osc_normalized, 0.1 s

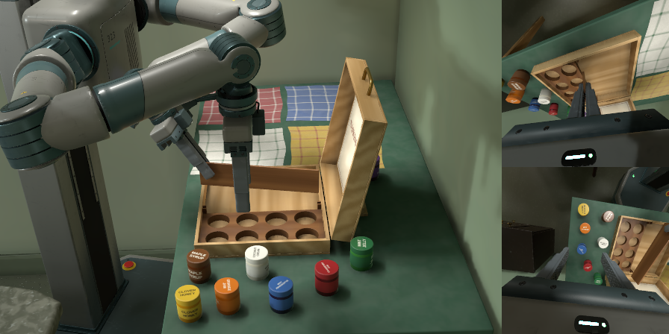R 544 -455 1078, 0 0 -100, -22 97 0, 80. L 379 -172 927, 54 1 -84, -3 100 -1, 4. Base. Camera 829 -1424 1751, -23 82 -52, 97 23 -5

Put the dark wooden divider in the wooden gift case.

[0.000, 0.000, 0.000, 0.000, 0.000, 0.000, -0.25, -0.003, -0.026, -0.037, 0.002, 0.006, 0.086, 1.00, 0.000, 0.000, 0.000]
